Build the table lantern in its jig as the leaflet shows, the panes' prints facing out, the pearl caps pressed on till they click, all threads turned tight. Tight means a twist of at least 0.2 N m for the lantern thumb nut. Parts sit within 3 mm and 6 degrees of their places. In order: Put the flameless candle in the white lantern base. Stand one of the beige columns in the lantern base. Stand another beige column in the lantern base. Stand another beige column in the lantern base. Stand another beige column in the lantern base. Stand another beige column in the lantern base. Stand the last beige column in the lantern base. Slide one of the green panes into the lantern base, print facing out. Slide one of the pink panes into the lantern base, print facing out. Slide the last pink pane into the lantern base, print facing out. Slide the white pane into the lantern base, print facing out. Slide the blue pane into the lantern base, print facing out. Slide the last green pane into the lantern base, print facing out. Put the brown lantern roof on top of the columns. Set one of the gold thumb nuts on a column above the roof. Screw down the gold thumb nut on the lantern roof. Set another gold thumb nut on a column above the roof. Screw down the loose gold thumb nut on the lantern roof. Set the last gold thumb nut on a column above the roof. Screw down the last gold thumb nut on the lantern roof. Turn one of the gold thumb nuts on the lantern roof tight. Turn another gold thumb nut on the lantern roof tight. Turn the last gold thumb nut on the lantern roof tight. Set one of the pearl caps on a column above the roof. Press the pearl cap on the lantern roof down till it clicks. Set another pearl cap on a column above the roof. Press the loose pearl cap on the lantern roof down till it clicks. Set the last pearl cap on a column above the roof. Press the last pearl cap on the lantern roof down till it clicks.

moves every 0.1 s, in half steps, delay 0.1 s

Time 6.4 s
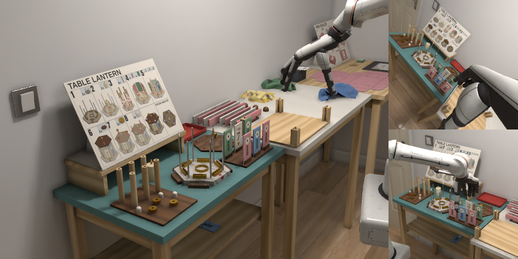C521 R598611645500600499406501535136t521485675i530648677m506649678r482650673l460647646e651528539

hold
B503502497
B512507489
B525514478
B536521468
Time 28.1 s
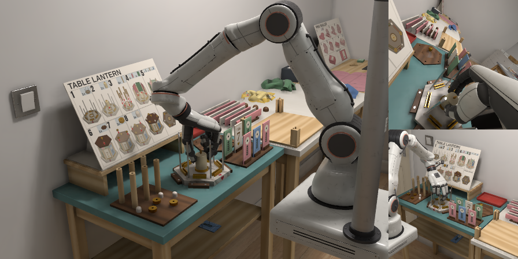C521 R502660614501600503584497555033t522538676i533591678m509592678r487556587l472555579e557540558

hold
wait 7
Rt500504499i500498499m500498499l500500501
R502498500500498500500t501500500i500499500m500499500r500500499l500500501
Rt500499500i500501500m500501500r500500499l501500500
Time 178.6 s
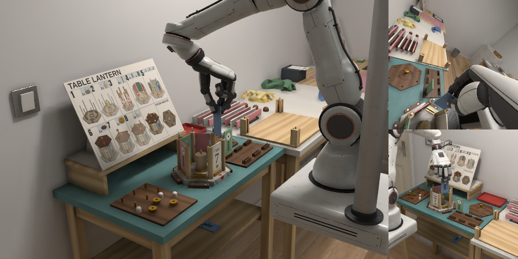C521 R517619620502600500592498540000t521556677i534577678m509577678r486558584l471556577e573520557

R502504500
R502506500
R502508500
hold
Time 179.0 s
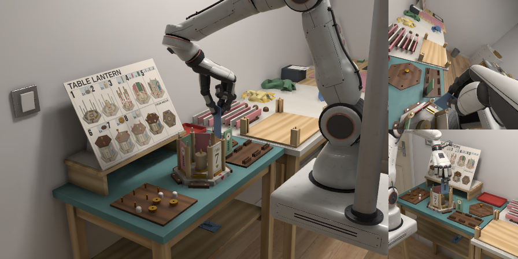C521 R517621620503600500592498540000t521556677i534577678m509577678r486558584l471556577e572521557

hold
hold
R502524500
R502552500
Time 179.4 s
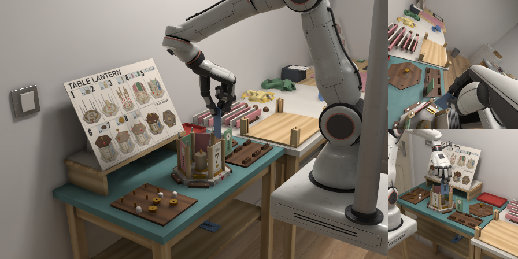C521 R517622620502600500592498540000t521556677i534577678m509577678r486558584l471556577e571521557

R502572500
R502576498
R502570498
R502560500
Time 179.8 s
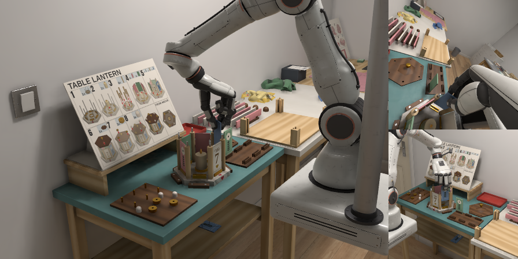C521 R517638620503600500592497540000t521556677i534577678m509577678r486558584l471556578e565524560

R502540500
R504524498
R504516498
R502514500
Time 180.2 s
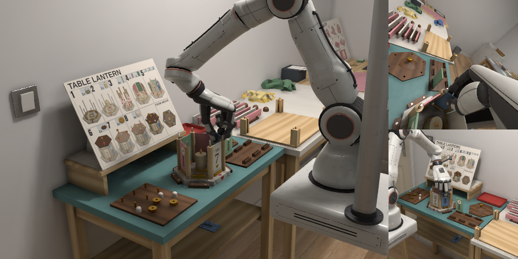C521 R517646620503600500592498540000t521556677i534577678m509577678r486558584l471556578e563525562

R502508500
R502502500
hold
hold
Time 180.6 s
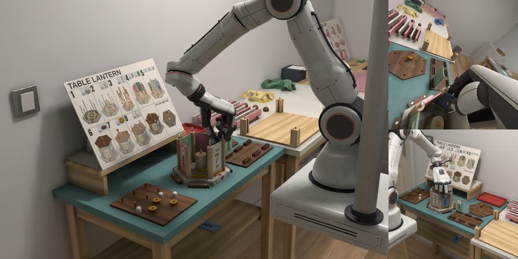C521 R517648620502600500592498540000t521556677i534577678m509577678r486558584l471556578e562526562

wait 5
Rt500497499i500502500m500503500l501499501
Rt500498499
Ri500502500m501502500
Rt500497500m501502500l500499501
Rt500498501m500501500
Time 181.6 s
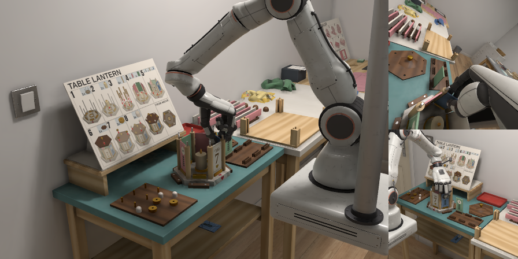C521 R517648620502600500592498540005t521554676i534579678m510580678r486558584l470555578e562526562

Rt499499501i499501500l500499501
Rl501499501
Rm499500500
Ri499500500l501500501
Rl501500501
Ri499500500m499500500
hold
R502494500t501497500i502503500m501503500r500499510l501500503
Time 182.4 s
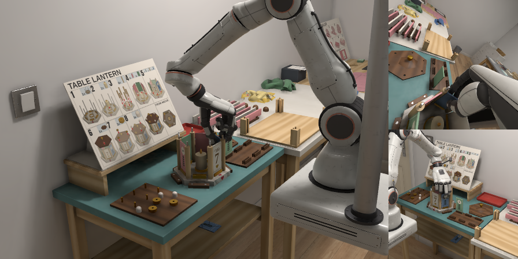C521 R517648620502600500592498540007t520552677i532580678m508581678r486558584l470554579e562526562

R502468500t501492500i502509500m501508500
R502438500t501490500i501510500m501510500
R504416500500494500500l500501502
R506414504500484500500i500503500
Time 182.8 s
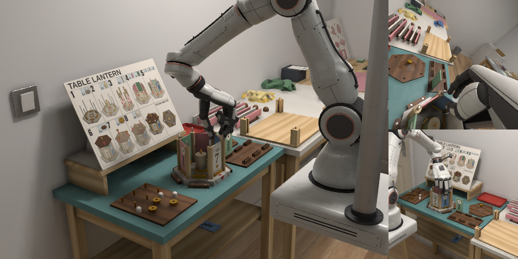C521 R517639620502600500591498540024t521544677i533589678m509589678r486557593l470554582e565524561

R509444513498464500500
R513482521498444500500l500501501
R514506525500438500500
R514508525500436502500
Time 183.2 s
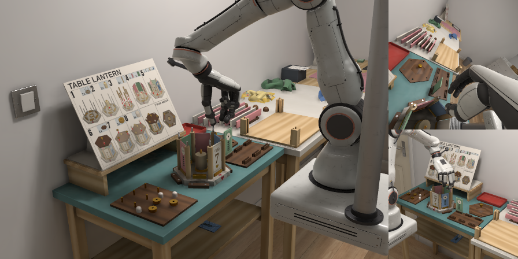C521 R518630624502600499574499567028t521542677i534591678m509591678r486557594l469555584e576519555

R512508525500436502500
R514508525502436502500
R514508523502436502500
R514508523502438502500
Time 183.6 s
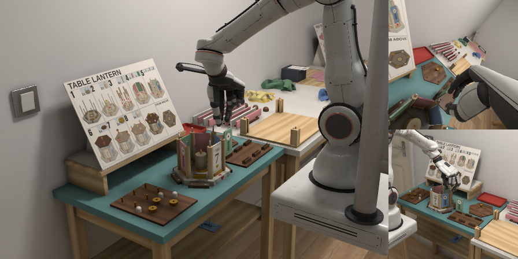C521 R521632629502600498534501594028t521542677i534591678m509591678r486557594l469555584e587516550

R512508525502436502500
R512508525502438504500
R513506521502444504500
R513506517500450502500
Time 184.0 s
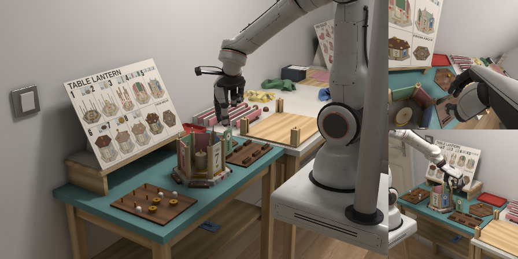C521 R523634635502600498482502598028t521542677i534591678m509591678r486557594l469555585e598515544

R511504517502456502500
R507504515502468504500
R507502511502476502500
R507502509500478502500
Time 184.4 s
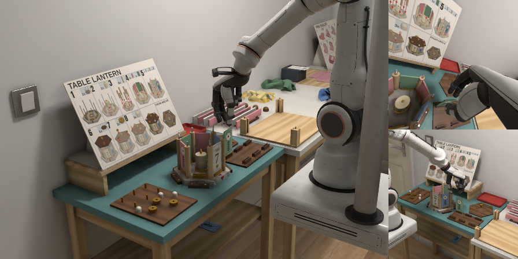C521 R525636638502600499457502590028t521542677i534591678m509591678r486557594l469555585e598515544

R505502508500478502500
R505502510502478502500
R505502510500478502500
R505502508500480500500
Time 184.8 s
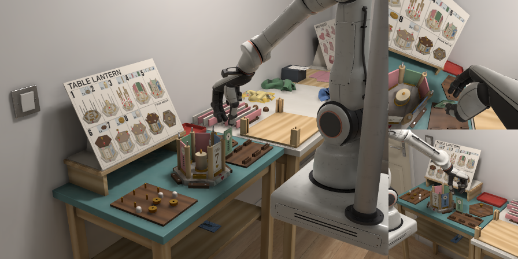C521 R526636639501600499443501582028t521542677i534591678m509591678r486557594l469555585e598515545

R505502508500480500500
R505504508500478502500
R505504508500478502500
R505504508500478500500
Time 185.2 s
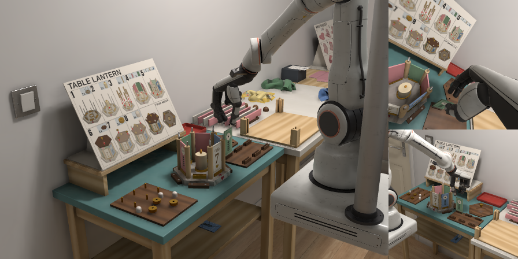C521 R527637642501600499429501571028t521542677i534591678m509591678r486557594l469555585e596515548

R505512510500476500500
R503524510500474502500
R504522506500482502500
R502508502
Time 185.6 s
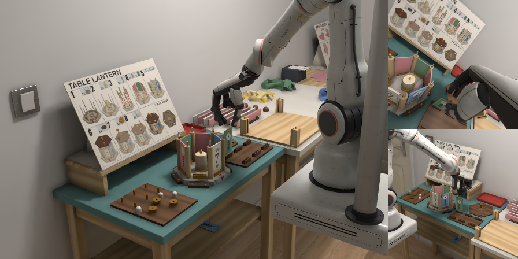C521 R527641644501600499419501558028t521542677i534591678m509591678r486557594l469555585e594516553

hold
hold
hold
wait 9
R500520500500498500500t500504500i500497500m500496500
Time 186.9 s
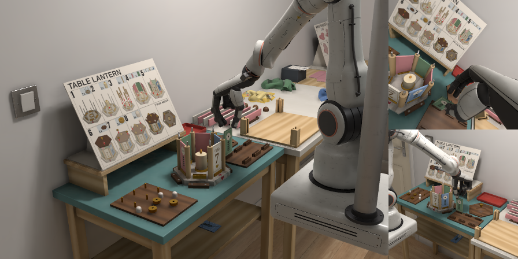C521 R527641644500600499418501558028t521542677i534591678m509591678r486557594l469555585e594516554

R500542500500494500500t500505500i500496500m500495500
R500550500500494500500t500505500i500496500m500495500
R500540500502494500500t500505500i500496500m500494500
R500522498t500504500i500496500m500495500
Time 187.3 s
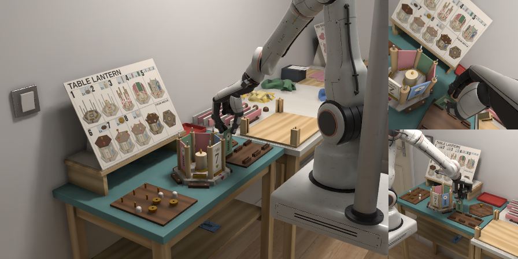C521 R527649644501600499416501555019t521546677i534587678m509586678r486557594l469555585e591517560

R502506498500502500500t500504500i500496500m500494500
Rt500504500i500496500m500494500
R500498498500502502500t500504500i500496500m500494500
R500498498500502500500t500505500i500495500m500494500
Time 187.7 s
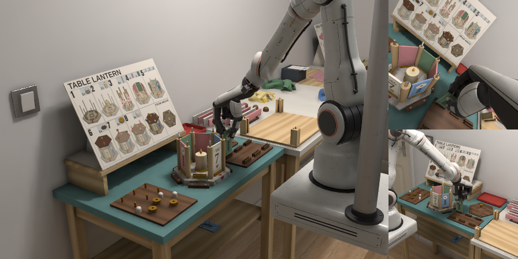C521 R527651644501600499416501555006t522552677i534582678m509578678r486557594l469555585e590518562

R500498498500504500500t500505500i500495500
R500498500t499500500i500495500m500499499
R502500500500502500500t500502499i500497500m500497499
R502500500500504500500t500506498i499499499m499495498r500500499l501500499
